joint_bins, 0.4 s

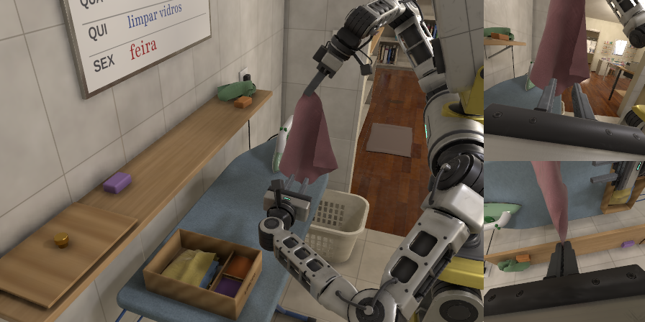R joints 143 32 -103 113 -73 78 -103, 408 -75 1281, 52 7 -85, -4 100 5, 2. L joints 32 46 -47 100 149 -56 -96, 399 53 1074, -7 -99 9, -100 6 -7, 28. Torso joints 485. Base. Camera 236 941 1653, 30 -81 -50, -94 -33 -2

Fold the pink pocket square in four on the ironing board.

118 143 135 128 131 117 79 8 128 128 128 128 128 128 128 64 128 128 128 128
